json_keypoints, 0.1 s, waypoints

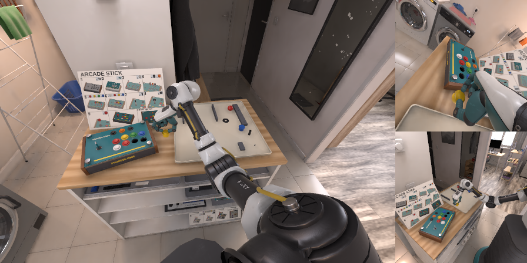R 564 -269 113, -1 1 -100, 63 78 0, 10, tips 18 29 107, 18 64 108, 6 45 63, -10 43 56, -22 42 51. Base. Head -38 42. Camera 71 -56 611, 57 -45 -69, -61 -79 2
{"arm": {"points": [565.1, -270.0, 233.4, 554.4, -281.0, 113.4, 573.5, -257.5, 113.4], "thumb": [17.8, 29.2, 106.8], "index": [17.7, 63.6, 107.6], "middle": [6.5, 45.3, 62.6], "ring": [-10.2, 43.3, 55.5], "little": [-22.1, 42.0, 51.0]}, "base": [0.0, 0.0, 0.000], "head": [-0.662, 0.733]}

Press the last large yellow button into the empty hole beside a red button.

{"arm": {"points": [629.0, -185.4, 231.1, 621.8, -192.5, 111.1, 635.3, -177.7, 111.1], "thumb": [18.2, 33.6, 104.6], "index": [18.7, 59.5, 106.1], "middle": [6.5, 44.4, 63.3], "ring": [-10.4, 42.7, 55.6], "little": [-21.3, 41.0, 50.9]}, "base": [-0.4, -0.6, 0.000], "head": [-0.650, 0.731]}
